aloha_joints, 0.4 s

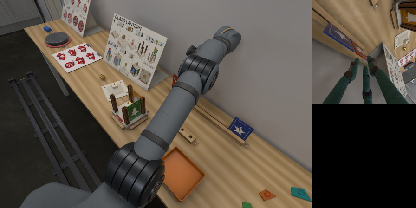R joints 28 -7 65 35 7 88 -109, 767 -121 941, 30 44 -85, -82 57 0, 30. Torso joints 731. Base. Camera 81 -139 1490, 64 14 -76, 24 -97 2
[0.483, -0.130, 1.133, 0.616, 0.116, 1.531, -1.897, 0.24, 0.731, 0.000, 0.000, 0.000]

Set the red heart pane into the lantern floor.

[0.462, -0.139, 1.199, 0.623, 0.164, 1.436, -1.881, 0.24, 0.731, 0.000, 0.000, 0.000]
